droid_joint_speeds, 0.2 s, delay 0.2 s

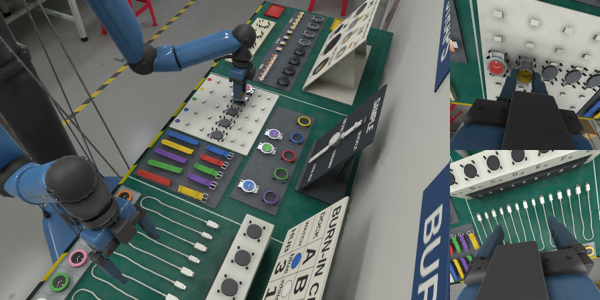R joints 2 10 122 0 -110 0, 527 -227 191, 39 0 -92, -2 -100 0, 94. L joints 37 10 97 0 -107 -33, 414 464 45, 0 0 -100, 7 -100 0, 33. Torso joints 702. Camera 797 -383 858, -29 56 -78, 88 48 2

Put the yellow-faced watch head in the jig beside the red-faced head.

[0.00, 0.01, -0.01, 0.00, 0.00, 0.00, 0.00, 0.00, -0.01, -0.13, 0.00, 0.14, 0.00, 1.00, 0.000]
